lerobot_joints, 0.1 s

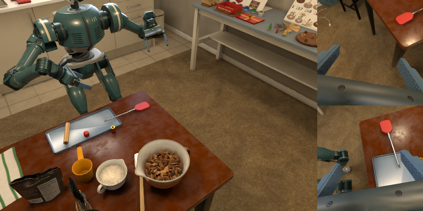R joints 54 49 -31 99 -73 90 -45, 468 -183 237, 3 74 -67, 100 -4 0, 110. L joints -17 50 45 143 -106 82 -18, 368 340 224, 74 -24 -63, -54 -78 -32, 110. Torso joints 323. Base. Camera 1492 -476 922, -62 45 -65, 60 80 -1
{"right_j1.pos": 54.2, "right_j2.pos": 49.1, "right_j3.pos": -31.2, "right_j4.pos": 98.5, "right_j5.pos": -73.2, "right_j6.pos": 89.9, "right_j7.pos": -45.4, "right_grip.pos": 100, "left_j1.pos": -17.4, "left_j2.pos": 50.3, "left_j3.pos": 45.3, "left_j4.pos": 142.9, "left_j5.pos": -106.3, "left_j6.pos": 82.0, "left_j7.pos": -17.8, "left_grip.pos": 100, "t1.pos": 323.3, "forward.pos": 0.0, "left.pos": 0.0, "turn_left.pos": 0.0}

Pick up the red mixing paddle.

{"right_j1.pos": 55.1, "right_j2.pos": 47.9, "right_j3.pos": -32.4, "right_j4.pos": 98.2, "right_j5.pos": -74.5, "right_j6.pos": 89.9, "right_j7.pos": -44.6, "right_grip.pos": 100, "left_j1.pos": -16.5, "left_j2.pos": 51.0, "left_j3.pos": 43.8, "left_j4.pos": 141.7, "left_j5.pos": -105.1, "left_j6.pos": 81.5, "left_j7.pos": -17.0, "left_grip.pos": 100, "t1.pos": 323.2, "forward.pos": 0.0, "left.pos": 0.0, "turn_left.pos": 0.0}
